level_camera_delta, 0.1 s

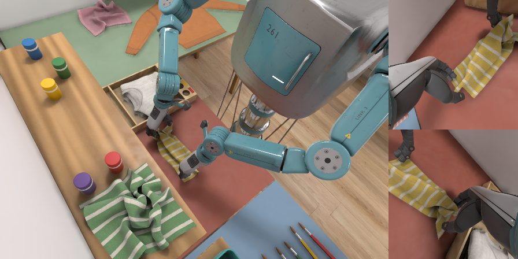R -31 817 488, 27 95 17, -71 32 -63, 46, tips 15 16 125, 21 77 126, 4 77 125. L 91 816 332, 25 95 20, 82 -32 47, 45, tips 15 -17 125, 21 -77 125, 4 -77 125. Base. Camera 866, 10 85 52, 99 -11 0

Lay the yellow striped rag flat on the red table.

R502498502499500500499t501500500i500500500m500500500 L502499501500500501501t500501500i500499500m500499499 B500500500
